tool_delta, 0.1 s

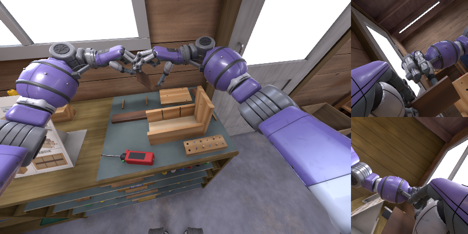R -100 228 405, -69 71 -14, -69 -71 -15, 93, tips 15 -7 124, 24 101 125, 6 100 126, -10 41 66. L -152 232 445, 68 71 17, -69 70 -17, 0, tips 15 -39 124, 23 -54 125, 6 -53 126, -10 -42 56. Base. Head 0 49. Camera 501, 0 75 66, 100 0 0

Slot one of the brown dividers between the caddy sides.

R507492476504498505500t500500500i500500500m500500500r500500500 L503498504498500500500t501491497i499503499m500505498r500500501 B500500500 E499499
